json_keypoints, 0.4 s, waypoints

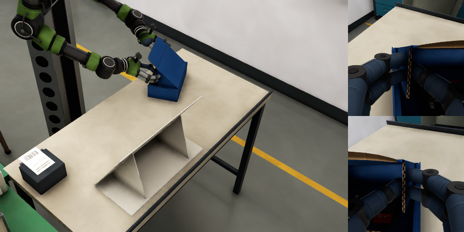R 418 -97 920, 92 15 -36, 15 -99 -3, 0, tips 0 -8 143, 12 8 145, -12 7 145. L 417 101 921, 92 -14 -36, -14 -99 3, 0, tips 0 8 144, 12 -7 144, -12 -7 146. Base. Camera 744 -1445 2012, -13 71 -69, 97 22 5
{"right": {"points": [307.0, -114.8, 962.9, 416.2, -87.1, 920.2, 419.1, -106.8, 919.6], "thumb": [0.0, -8.0, 143.4], "index": [11.5, 8.1, 144.9], "middle": [-11.5, 6.6, 144.6]}, "left": {"points": [306.1, 117.9, 963.5, 415.4, 90.8, 920.8, 418.2, 110.6, 920.3], "thumb": [0.0, 8.3, 143.9], "index": [11.5, -6.7, 144.4], "middle": [-11.5, -6.5, 145.8]}, "base": [0.0, 0.0, 0.000]}

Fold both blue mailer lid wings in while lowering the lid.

{"right": {"points": [295.8, -116.6, 928.6, 408.0, -87.5, 896.1, 411.2, -107.2, 895.7], "thumb": [0.0, 4.7, 137.0], "index": [11.5, -12.3, 136.3], "middle": [-11.5, -3.0, 139.9]}, "left": {"points": [294.9, 119.6, 929.6, 407.2, 91.4, 896.6, 410.3, 111.1, 896.2], "thumb": [0.0, -7.9, 135.2], "index": [11.5, 12.4, 135.6], "middle": [-11.5, 4.7, 140.7]}}
